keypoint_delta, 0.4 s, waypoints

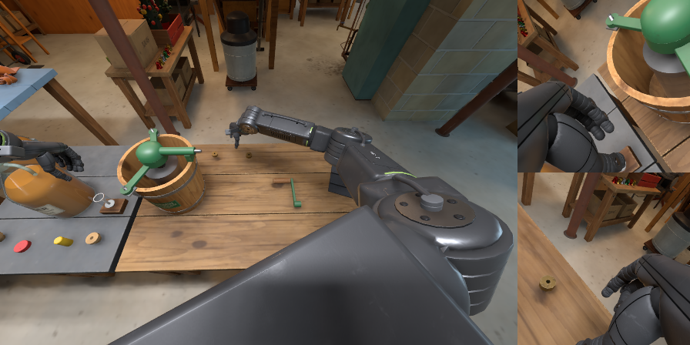R -106 538 523, -21 98 -8, -40 -1 92, 35, tips 13 7 105, 12 72 105, 5 37 63, -8 34 56, -18 33 50. L -491 379 253, 3 97 -23, 1 -23 -97, 23, tips 13 -21 105, 18 -56 106, 4 -57 106, -11 -57 103, -23 -59 92. Base. Camera 692, 0 83 56, 100 0 0

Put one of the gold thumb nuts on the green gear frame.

R533605530549505522549506512t500500500i500500500m500500500r500500500l500500501 L500500500500500500500500500t500500500m499500500r500499500l500500500 B500500500
